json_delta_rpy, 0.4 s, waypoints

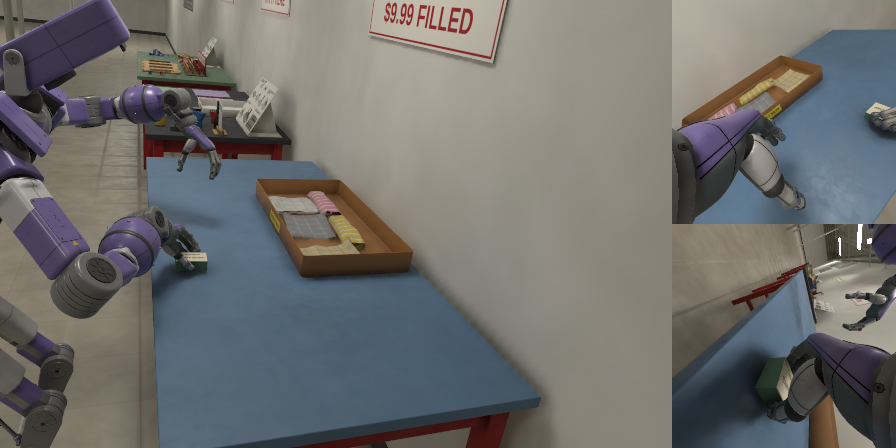R 452 -2 28, 62 4 -79, 1 100 7, 48, tips 16 13 124, 21 76 125, 4 77 125, -13 72 122. L 492 289 182, -19 -16 -97, -94 30 14, 83, tips 15 2 125, 21 -96 125, 4 -96 126, -12 -96 122. Base. Camera 335 -1318 694, 34 86 -37, 94 -32 12

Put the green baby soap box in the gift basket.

{"right": {"position": {"x": 19.3, "y": -21.3, "z": 63.2}, "rotation": {"roll": 0.1, "pitch": 0.0, "yaw": -5.1}, "grip": 0.35, "thumb": {"thumb_x": 0.4, "thumb_y": 8.8, "thumb_z": -0.7}, "index": {"index_x": -0.2, "index_y": -5.0, "index_z": -0.6}, "middle": {"middle_x": 0.0, "middle_y": -3.1, "middle_z": -0.9}, "ring": {"ring_x": 0.1, "ring_y": -1.4, "ring_z": -0.2}}, "left": {"position": {"x": -0.1, "y": 0.0, "z": 0.0}, "thumb": {"thumb_x": 0.1, "thumb_y": -0.7, "thumb_z": 0.0}, "index": {"index_x": 0.0, "index_y": -0.2, "index_z": 0.0}, "middle": {"middle_x": 0.1, "middle_y": 0.4, "middle_z": 0.0}, "ring": {"ring_x": -0.2, "ring_y": 0.2, "ring_z": 0.0}}}
